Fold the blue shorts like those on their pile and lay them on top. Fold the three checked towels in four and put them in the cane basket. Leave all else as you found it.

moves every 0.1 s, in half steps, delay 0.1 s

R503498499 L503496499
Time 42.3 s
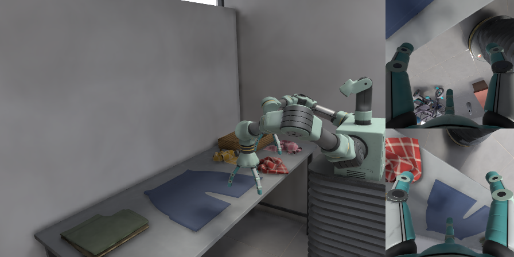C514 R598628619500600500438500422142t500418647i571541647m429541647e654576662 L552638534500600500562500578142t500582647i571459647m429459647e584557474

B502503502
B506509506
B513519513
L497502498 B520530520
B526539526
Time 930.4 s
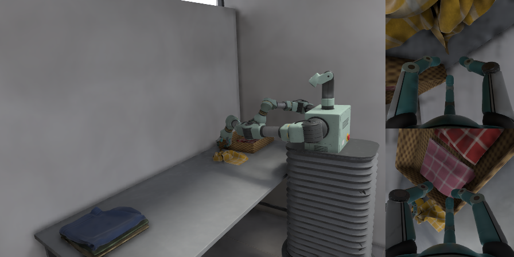C514 R609644774464589528569546444030t500455646i510506647m490506646e698604768 L544659757469580551415500448044t500530647i525485647m474485647e581612659

L500498496
hold
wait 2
L503504495
L501512494
L501522494
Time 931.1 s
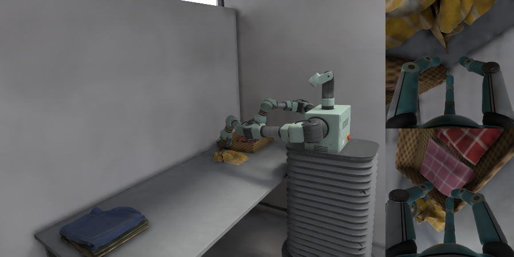C514 R609644774464589528569546444030t500455646i510506647m490506646e698604768 L544659757469580551415500448044t500530647i525485647m474485647e582612659

L501530494
L501536494
L501538494501500503500
L501538494
L501536494
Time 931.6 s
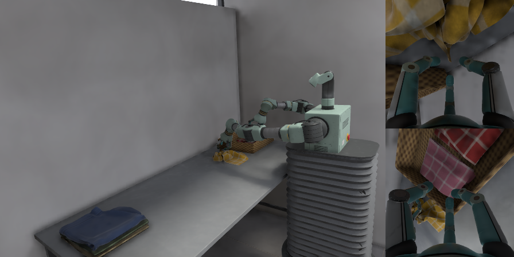C514 R609644774464589528569546444030t500455646i510506647m490506646e698604768 L543666757469580551415500448044t500530647i525485647m474485647e583617659

L501532494
L501526494
L503514495
hold
L503498495
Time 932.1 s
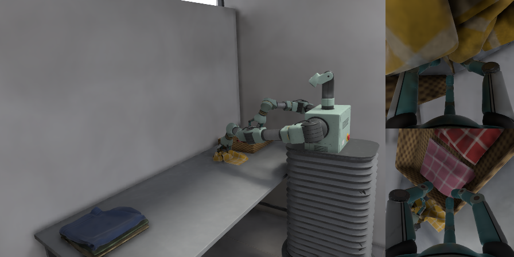C514 R609644774464589528569546444030t500455646i510506647m490506646e698604768 L543672757468580551415499448044t500530647i525485647m474485647e584620659

hold
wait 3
L501496491
L502496489
hold
hold
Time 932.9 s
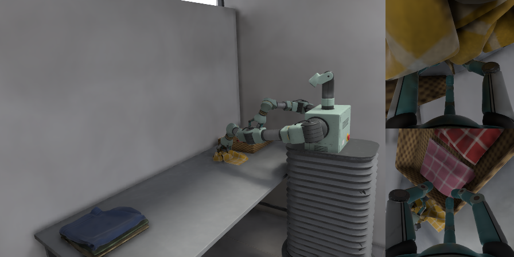C514 R609644774464589528569546444030t500455646i510506647m490506646e698604768 L543672756468580551415499448044t500530647i525485647m474485647e583620658

hold
Lt500499500i500501500m501500500
Lt500495500i496503500m504502500
hold
Lt500495500i496502500m504502500
Lt500495500i496502500m504502500
Lt500495500i496502500m504502500
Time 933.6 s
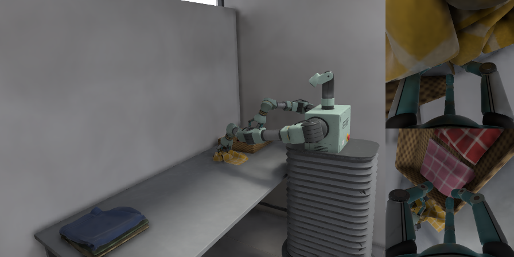C514 R609644774464589528569546444030t500455646i510506647m490506646e698604768 L543672756468580551415499448034t500524647i521488647m478487647e583620658

Lt500495500i496502500m504503500
Lt500495500i496502500m504503500
Lt500495500i496503500m504503500
Lt500495500i496503500m505502500
Lt500495500i495503500m505502500
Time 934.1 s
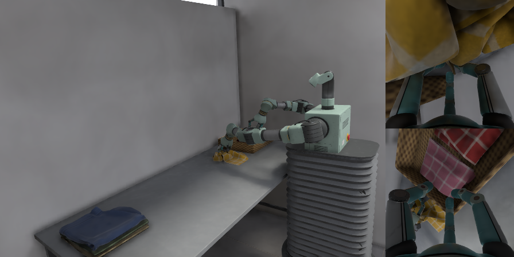C514 R609644774464589528569546444030t500455646i510506647m490506646e698604768 L543672756468580551415499448020t500516647i516491647m484491647e583620658

Lt500495500i495502500m505502500
Lt500495500i495502500m505503500
Lt500495500i495503500m505503500
Lt500495500i495503500m505503500
Lt500494500i495503500m505503500
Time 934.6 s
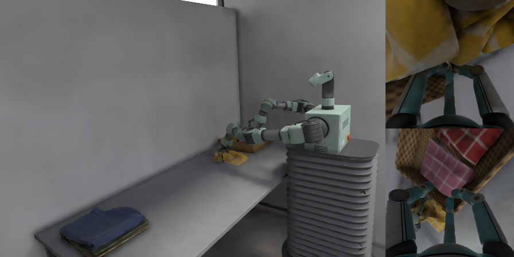C514 R609644774464589528569546444030t500455646i510506647m490506646e698604768 L543672756468580551415499448005t500509647i509494647m491494647e583620658

Lt500493499i494504499m505504499
Lt500497498i493505498m507505498
Li497503498m508505498
Lt500493497i494504497m505504497
Lt500479489i479513484m521513484
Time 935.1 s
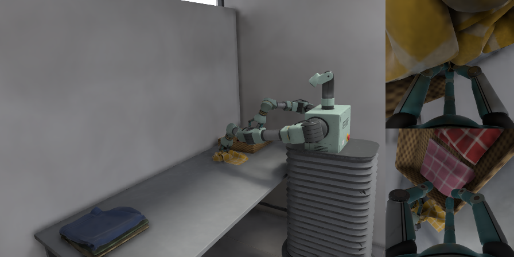C514 R609644774464589528569546444030t500455646i510506647m490506646e698604768 L543672756468580551415499448002t500510648i507495649m493495649e583620658

Lt500468479i466521468m533520468
Lt500463471i460525456m539525456
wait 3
L501498494
L501500494
L500502493
hold
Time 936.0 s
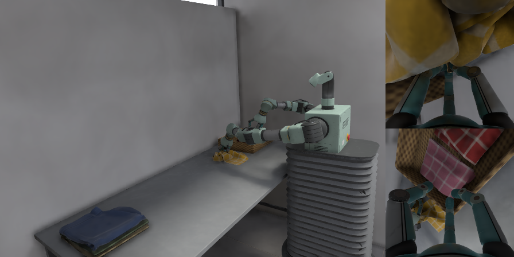C514 R609644774464589528569546444030t500455646i510506647m490506646e698604768 L543673756468580551415499448000t500507648i506493648m495494648e583620658

L501502494
L501500494
L501502494
hold
hold
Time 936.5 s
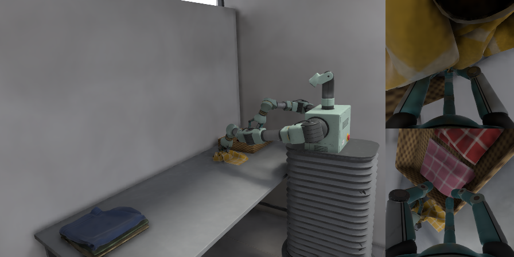C514 R609644774464589528569546444030t500455646i510506647m490506646e698604768 L543674756468580551415499448000t500507648i505493648m495494648e583621658

hold
hold
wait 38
Rt500515500i516509500m484509500 L501494494
R499496497501500498500 L501492494
L501486494
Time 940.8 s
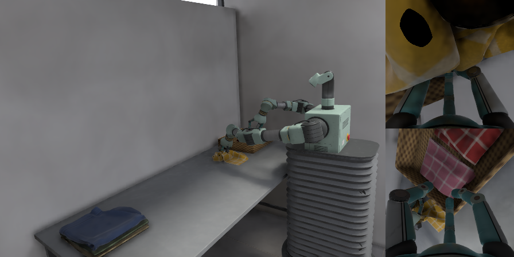C514 R609644774464589528569546444035t500463647i517510647m483510646e698604768 L543674756468580551415499448000t500507648i505493648m495494648e583621658

R499494497 L501484494501500498500
R499494497498502499500 L501480494
L501478494
R498494496 L501472494501500498500
R497494493498502499500 L500470493
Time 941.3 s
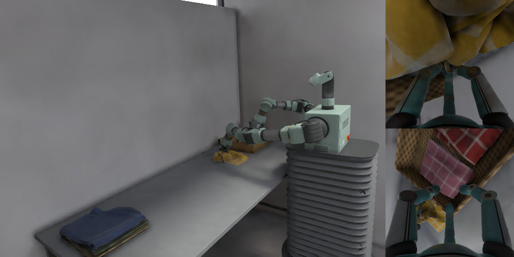C514 R609643774465589528569545444044t500470647i526515647m474515646e698603768 L543671756469580551415500448000t500507648i505493648m495494648e582619657

R495494492 L500466493
R495496492497502498500 L499464490501500498500
R493496493 L497464489
R493496493497502498500 L497462489502500497500
R491496492497504498500 L497462489
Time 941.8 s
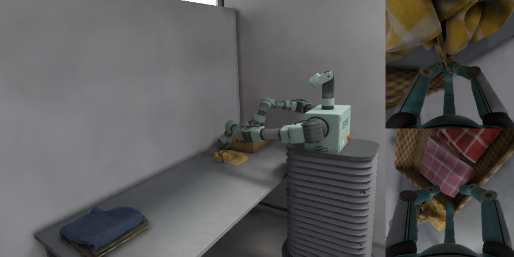C514 R607643773466590527569543442044t500470647i526515647m474515646e696603768 L542665755469580552415501448000t500507648i505493648m495494648e579616656

R487498490495508497500 L496460488
R482498487492512495500 L495460485501502498500
R476498482490514494500 L493458481
R470498476486516492500 L489456476502502497500
R463500472486516492500 L488456474
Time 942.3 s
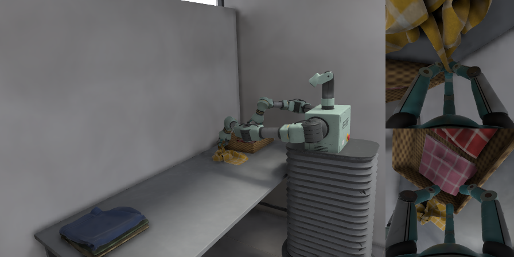C514 R604643771471593524566538436044t500470647i526515647m474515646e689601766 L541657753471580553414503448000t500507648i505493648m495494648e576612653

R458500469486516492500 L486456470502500497500
R456502468486516492500 L487456468502500497500
R455502467486518492500 L485458467
R455504467486518492500 L487460468502502497500
R455504467488518493500 L487466468
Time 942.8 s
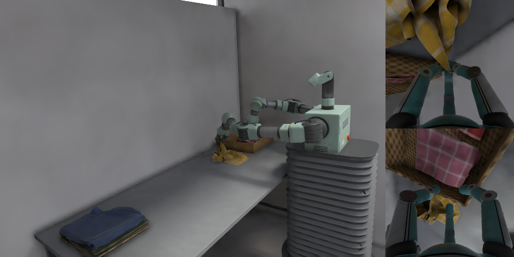C514 R596644765479596517560527425044t500470647i526515647m474515646e676600762 L538649748473580554414505449000t500507648i505493648m495494648e571608647

R456506468488516493500 L487468471
R458510469489516491500 L487470471501500498500
R460514470489518491500 L491472473
R460518470491518492500 L491474473501500498500
R460520470491518492500 L491476473
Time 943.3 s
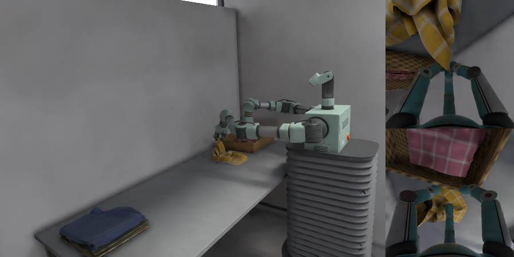C514 R587647759487598511552517416044t500470647i526515647m474515646e664600755 L535644742474580555414507449000t500507648i505493648m495494648e567605641

R460524470491516492500 L493478474501502498500
R461526471491516492500 L493478474
R465526473491516492500 L493482477
R470526476493514493500 L492484479501500498500
R475522480494512494500 L494488482
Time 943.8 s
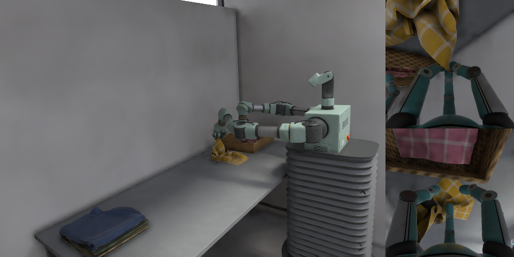C514 R579652754494600506543508410044t500470647i526515647m474515646e652601747 L533640738475580555414508450000t500507648i505493648m495494648e565604637

R478520482496510495500 L498488485
R483514485496508495500 L499490487
R489510488497506498500 L500492488
R495504492
hold
